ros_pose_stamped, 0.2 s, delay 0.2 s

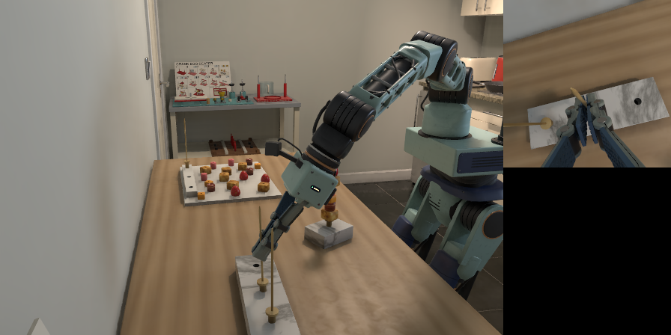R 672 473 123, 53 -2 -85, -2 -100 1, 3. Base. Camera 794 1160 504, -14 -94 -31, -99 15 -1
pose: {position: {x: 0.6720, y: 0.4732, z: 0.1230}, orientation: {x: 0.961, y: -0.008, z: 0.275, w: 0.006}}
gripper: {position: 0.0027}
base: {forward: 0.0000, left: 0.0000, turn_left: 0.000}

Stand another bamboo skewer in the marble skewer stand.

pose: {position: {x: 0.6720, y: 0.4731, z: 0.1229}, orientation: {x: 0.962, y: -0.008, z: 0.274, w: 0.007}}
gripper: {position: 0.0267}
